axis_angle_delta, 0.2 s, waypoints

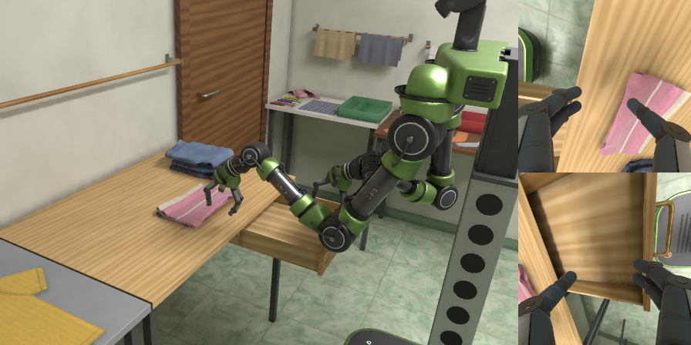R 377 -50 869, 36 0 -93, -93 5 -36, 80, tips 0 -49 145, 12 48 147, -12 48 147. L 657 198 891, 20 0 -98, 96 22 19, 64, tips 0 41 146, 12 -40 147, -12 -40 147. Base. Camera -54 1363 1631, 40 -82 -41, -89 -46 5

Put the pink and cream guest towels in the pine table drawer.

right position: 9.7 2.9 1.7; rotation: 0.10 0.98 -0.18 2.6; gripper: 8.0; thumb: 0.0 0.0 0.0; index: 0.0 0.0 0.0; middle: 0.0 0.0 0.0
left position: -0.1 0.0 0.0; gripper: 6.5; thumb: 0.0 0.1 0.0; index: 0.0 0.0 0.0; middle: 0.0 0.0 0.0
base: 0.0 0.0 0.0
